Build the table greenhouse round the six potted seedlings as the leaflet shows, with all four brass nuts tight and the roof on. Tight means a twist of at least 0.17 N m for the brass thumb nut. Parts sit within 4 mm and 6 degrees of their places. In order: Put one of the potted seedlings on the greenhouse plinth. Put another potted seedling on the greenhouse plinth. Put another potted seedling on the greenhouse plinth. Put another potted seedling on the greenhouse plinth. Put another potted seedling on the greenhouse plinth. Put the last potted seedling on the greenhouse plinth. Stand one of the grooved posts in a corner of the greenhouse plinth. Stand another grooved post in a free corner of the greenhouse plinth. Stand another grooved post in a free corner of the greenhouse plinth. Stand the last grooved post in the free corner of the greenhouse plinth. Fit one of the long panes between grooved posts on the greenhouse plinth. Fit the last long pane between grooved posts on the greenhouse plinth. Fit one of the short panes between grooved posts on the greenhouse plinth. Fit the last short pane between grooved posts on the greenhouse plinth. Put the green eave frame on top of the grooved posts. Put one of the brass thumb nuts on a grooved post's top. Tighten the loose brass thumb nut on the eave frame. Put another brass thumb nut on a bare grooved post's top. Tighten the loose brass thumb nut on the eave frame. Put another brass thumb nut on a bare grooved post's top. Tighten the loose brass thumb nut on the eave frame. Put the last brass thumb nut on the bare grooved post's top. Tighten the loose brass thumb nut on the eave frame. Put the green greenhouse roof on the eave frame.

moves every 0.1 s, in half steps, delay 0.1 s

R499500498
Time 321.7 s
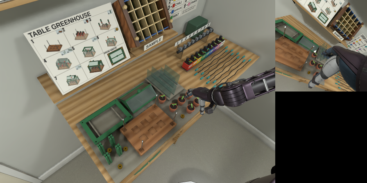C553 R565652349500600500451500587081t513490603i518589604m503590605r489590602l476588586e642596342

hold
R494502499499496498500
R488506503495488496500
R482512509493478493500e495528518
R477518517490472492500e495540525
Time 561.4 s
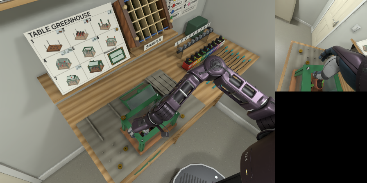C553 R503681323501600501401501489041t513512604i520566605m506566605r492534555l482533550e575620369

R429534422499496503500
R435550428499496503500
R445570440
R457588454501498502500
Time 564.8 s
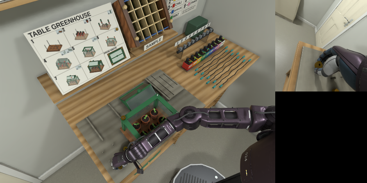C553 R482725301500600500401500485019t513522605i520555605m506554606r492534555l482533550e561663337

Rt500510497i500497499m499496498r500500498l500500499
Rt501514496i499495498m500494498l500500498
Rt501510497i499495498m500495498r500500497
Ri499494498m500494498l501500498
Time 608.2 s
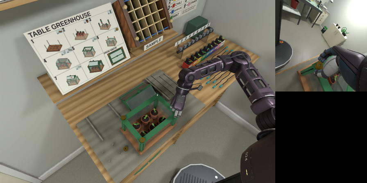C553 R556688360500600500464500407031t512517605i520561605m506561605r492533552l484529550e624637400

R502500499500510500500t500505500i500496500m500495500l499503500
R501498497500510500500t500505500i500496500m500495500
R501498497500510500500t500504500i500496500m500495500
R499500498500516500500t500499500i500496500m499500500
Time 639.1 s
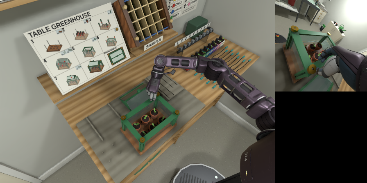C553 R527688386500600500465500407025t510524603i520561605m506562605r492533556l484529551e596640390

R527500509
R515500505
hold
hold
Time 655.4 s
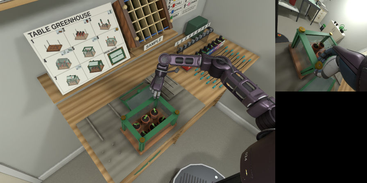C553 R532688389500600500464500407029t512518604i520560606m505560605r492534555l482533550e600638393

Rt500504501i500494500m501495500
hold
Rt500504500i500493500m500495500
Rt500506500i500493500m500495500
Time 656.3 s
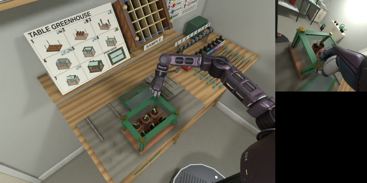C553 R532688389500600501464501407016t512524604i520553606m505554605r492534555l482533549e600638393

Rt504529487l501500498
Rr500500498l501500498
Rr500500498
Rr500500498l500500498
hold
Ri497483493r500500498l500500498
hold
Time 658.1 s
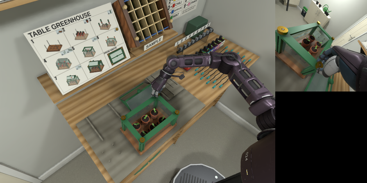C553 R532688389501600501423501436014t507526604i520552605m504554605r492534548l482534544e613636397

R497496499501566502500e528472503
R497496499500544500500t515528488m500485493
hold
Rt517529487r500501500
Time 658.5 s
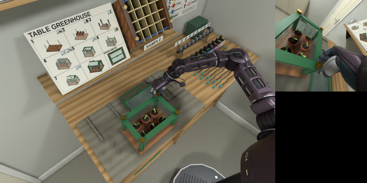C553 R532688389500600501405501469013t504526603i520550605m505554605r491535547l482535543e618631398

R500496500501502502500
Rt518529487
hold
R500496500500512500500t519529486i497485494
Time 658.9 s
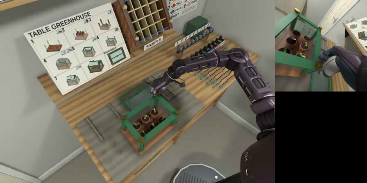C553 R532688389500600501404500473013t505526603i520550605m506554605r491536547l482535543e619631398

R500496500500532500500
R499496498500538500500t519530486
R501496497501524502500t519530486i495484493m499484493
hold
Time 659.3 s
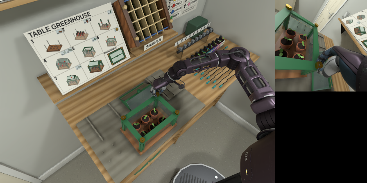C553 R532688389500600500401500488013t506526603i522551605m505553605r491536547l482535543e619630398

Rt520530485i496482492m499486493
Ri498482492
Rt512523491i498485495m499491496
R502494489501502497500t503508498i495495498m500499500
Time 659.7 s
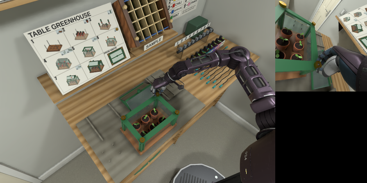C553 R531688390499600501400499492012t509526604i523552605m505549603r491536547l482535543e620629398

Rt498498500i497501500m501504501
Rt499496500i498502500m501506501
Rt500495500i498504500m501507501
Rt504490500i500510499m501512500r500499504l500499503
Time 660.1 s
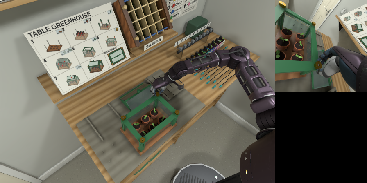C553 R531688389500600501400500493019t506523604i520555606m505553605r491536547l482535543e619629398

Rt505491500i500508499m500511500r500499503
Rt505495501i501505500m500505500r500498506l501498505
Rt503500500r500500503l500500503
Rr500500503l500500503
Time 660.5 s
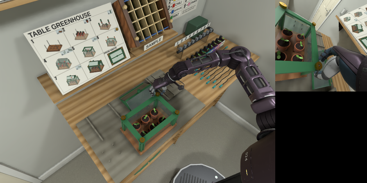C553 R532688389500600501400500493038t511514604i519564605m506565605r491535551l482534546e619629398

R502500499t501501500i500499500r500500502
hold
hold
Rr500500501l501500501
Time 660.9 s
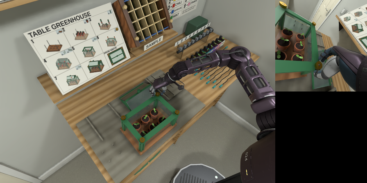C553 R532688389500600501400500493036t512515604i520563606m506564605r491534554l482534549e619629398

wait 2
R501476497t500499500i500501500l500499501
R497454502
R472452520500508500500
R445464540500514500500
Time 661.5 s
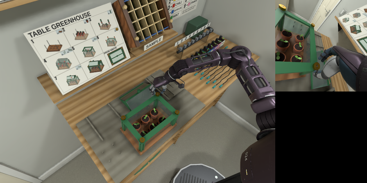C553 R531685389500600501400500493036t512515604i520563606m506564605r491534555l482533550e620628398

R425482553500520500500
R418496557500522500500
R422514557501522502500
R429532552501520502500
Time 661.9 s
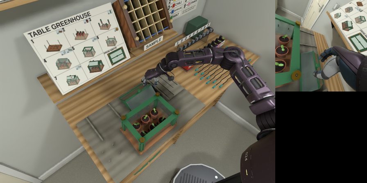C553 R520679398501600500400501503037t512514604i520564606m506564605r491534555l482533550e607627394

R444560543503516501500
R460578530503512501500e444548472
R477580517e465544479
R491566508
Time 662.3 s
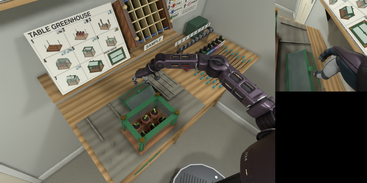C553 R507690408501600500401501516037t512514604i520564606m506564605r491534555l482533550e593635388

R500544500
R501524497
R501510497
hold
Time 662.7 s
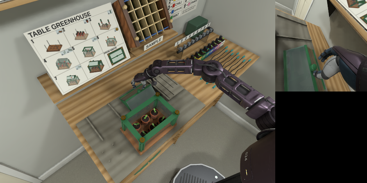C553 R505700410501600500401500517037t512514604i520564606m506564605r491534555l482533550e590641387

hold
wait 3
R502496496
hold
hold
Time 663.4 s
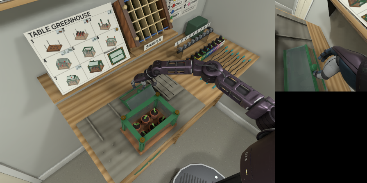C553 R505700410500600501401500517037t512514604i520564606m506564605r491534555l482533550e590641387

hold
R502508496500502500500t500505500i500494500m500495500
R504518495498502501500
R503524493t500505500i500494500m500495500
R502524496t500504500i500494500m500495500
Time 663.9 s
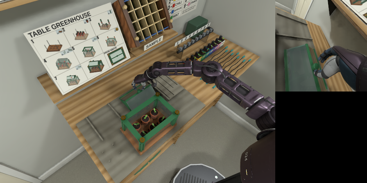C553 R506703409500600500402500518028t512518604i520559606m506559605r491534555l482533550e590642387

R501520497t500504500i500494500m500495500
R501514497t500504500i500494500m500495500
Rt500504500i500494500m500495500
Rt500504500i500498499m499500500
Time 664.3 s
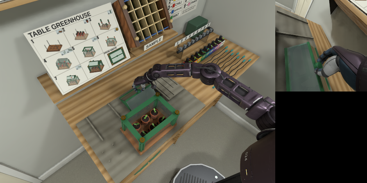C553 R505706409500600500402500518018t513522604i520553606m506554605r491534555l482533550e590645387

R503500498t500501500i500498499m500499500
Rt500505499i499496499m500497499l500500499
Rt501509497i499493498m500494498r500500498l501500498
Rt501511497i499492498
Rm499494498r500500498l501500498
R502492496t501512497m499494498r500500498l501500498
R502478496r500500498
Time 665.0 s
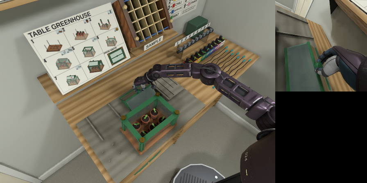C553 R506707409500600500402500518015t513524604i521550606m505552605r492534553l483533548e590645387

R501454497m500494498r500500498l500500498
R501430497
R502408496i498493498r500500498l500500498
R502394496e508442502
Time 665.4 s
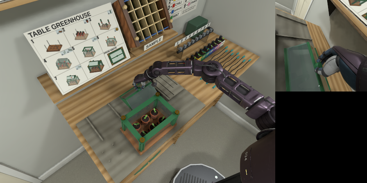C553 R506699409500600500402500518014t513524604i521550606m505552605r492534551l482533546e591641387

R502386496
R501386494r500501498l500501498
R503392486
R509396470
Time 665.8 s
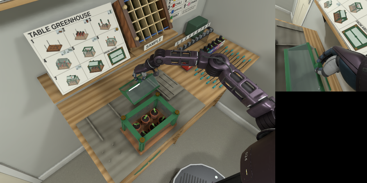C553 R506678409500600500402500518014t513524604i520550606m505552605r492534549l482533545e593630388

R517418444
R525448417500502500500r500501499l500501500e539446506
R530476398
R533492391
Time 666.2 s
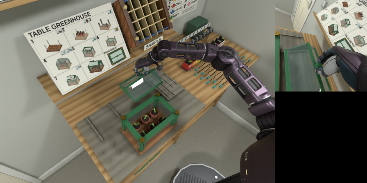C553 R508662400500600500402500518014t513524604i520550606m505552605r492535548l482534543e598620388

R532498390
R532500390
R532500390e507466488
R532498390500502500500
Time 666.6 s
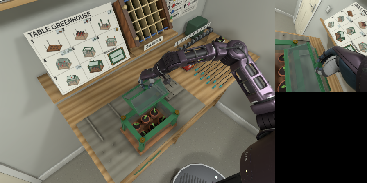C553 R514662378500600500402500519014t513524604i520550606m505552605r492536547l482534543e603613388

R530502398
R524508416
R516512443
R508512469
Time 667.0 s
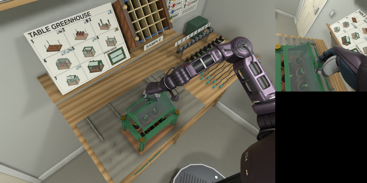C553 R519662359499600501402499520014t513524604i520550606m505552605r492536547l482534543e602607385

R504510488
hold
Rt500512496m500494497l500501499
hold
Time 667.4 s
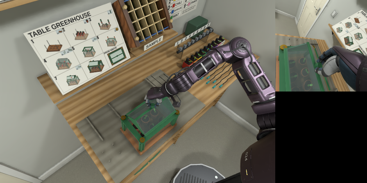C553 R520665355500600500402500520014t513524604i520550606m505552605r492536547l482534543e601607384

hold
R499506498499500498500
R497514499498500497500
R496514498498500497500
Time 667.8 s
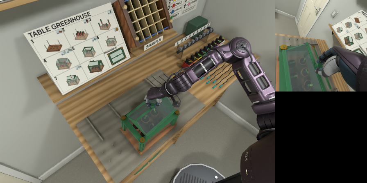C553 R520665355500600500402500520014t512524604i520550606m505552605r492536547l482535542e601607384

R498510497498500497500
hold
R501500497
hold
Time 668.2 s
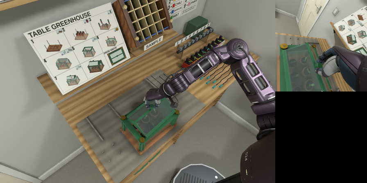C553 R519668356502600498402503520014t512524604i520550606m505552605r492536547l482535542e600609384

hold
hold
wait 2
R502498496500504500500
R501502497498510501500t502512497
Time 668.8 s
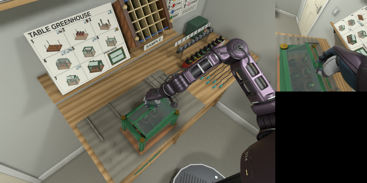C553 R519668356502600498402503520014t512524604i520550606m505552605r492536547l482535542e599609384

R501504497498510501500
R501506497498506501500
R501506497e498498497
R500504496
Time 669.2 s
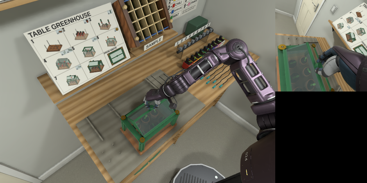C553 R519669355502600497403502525014t512524604i520550606m505552605r492536547l482535542e599609384

R498500494
R500498496498500501500
R502500499
R502500503499500503500
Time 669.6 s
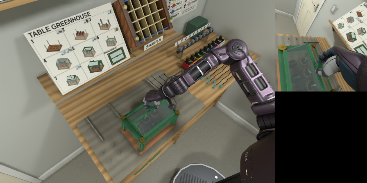C553 R519670355501600496403502525014t512524604i520550606m505552605r492536547l482535542e598609383

R504502502
R505504497503500505500
R505506492505500504500e503512508
R506506491505500504500e499520510
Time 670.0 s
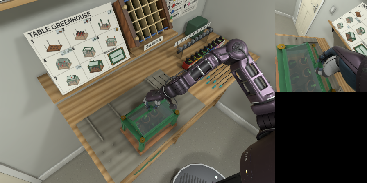C553 R519671356499600497403500525014t512524604i520549606m505552605r492536547l482535542e599609384

hold
R502500496
hold
hold
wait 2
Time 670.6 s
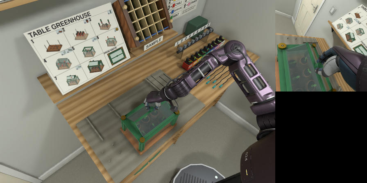C553 R520672355498600498403498525015t512523604i520550606m505552605r492536547l482535542e599612386

hold
Rt501506499i499497499m500497499
Rt499500500i500499500m500499500
R502496496t500498500i500502500m500502500
Rt500496500i500504500m500504500
Rt501492499i500512499m500510499r500500501l500500501
Rt501493500i500512500m500509500r500499504l501497503
Rt501497500i500508500m500506500r500499503l500499503
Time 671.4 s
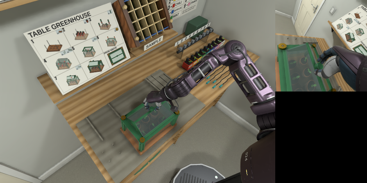C553 R520671355498600498403498525028t512517604i520557605m505559605r492536548l481535543e599612385

Rr500499505l501498505
Rr500499504
R501500497t500501500r500499504l500500503
Rl500500501
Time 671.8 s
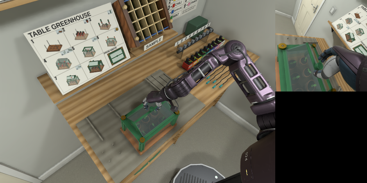C553 R520671355498600498403498525034t513516604i520562606m505562605r492534553l482533548e599612386

Rl500500502
R501500497r500500501l500500501
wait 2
R501474497t500491500i500509500m500509500
R506448494
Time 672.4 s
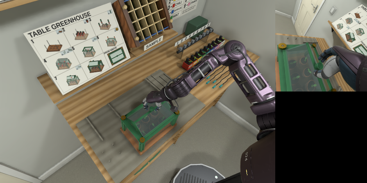C553 R520672355498600498403498525034t513516604i520563606m505563605r492534555l482533550e599612385

R520430475
R538430452
R554444432e521456484
R560462426e517458482
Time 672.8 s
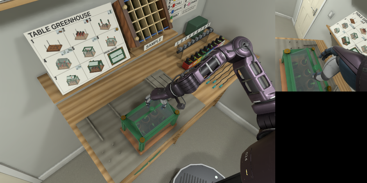C553 R524659349497600498403498525051t512508604i520571606m505571605r492534555l482533550e602607384

R552478436
R538486452
R521494473
hold
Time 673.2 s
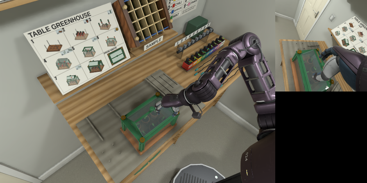C553 R534654338497600499403498525051t513507604i520571606m505571605r492534555l482533550e605600381

hold
hold
R501498497
hold
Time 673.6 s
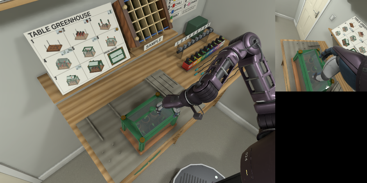C553 R534654338498600499403498525051t513507604i520571606m505571605r492534555l482533550e605599381

hold
hold
hold
hold
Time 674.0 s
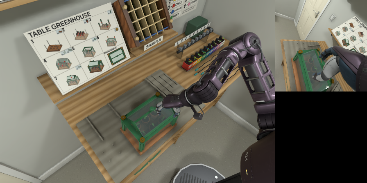C553 R534654338498600498403498525051t513507604i520571606m505571605r492534555l482533550e605599381

done
